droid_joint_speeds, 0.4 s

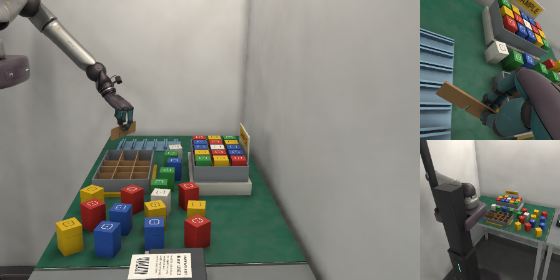R joints -86 79 -47 102 37 16 62, 439 253 109, -1 -3 -100, 88 -48 1, 0, tips 15 38 124, 24 52 125, 6 52 125, -10 42 56, -22 42 51. Torso joints 877. Base. Camera 667 -1239 520, 7 95 -29, 100 -6 3

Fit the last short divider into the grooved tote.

[0.11, 0.17, -0.19, -0.12, 0.08, 0.53, 0.43, 1.00, 0.000, 0.000, 0.000, 0.000, 0.000, 0.000, 0.000, 0.000, 0.000, -0.001, 0.003, -0.001, 0.000, 0.000, 0.000, 0.000, 0.000, 0.000, 0.000]
